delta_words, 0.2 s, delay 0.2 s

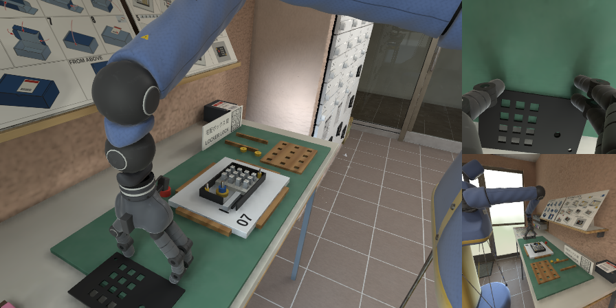R -133 487 453, 5 100 8, 92 -2 -40, 102, tips 0 -63 177, 15 61 178, -15 61 178. Base. Camera 522, 3 46 89, 100 -6 0

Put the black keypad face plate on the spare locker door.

R left 4 up 18 near 8 cw 1 close 2t500501500i500500500m500498500 B500500500
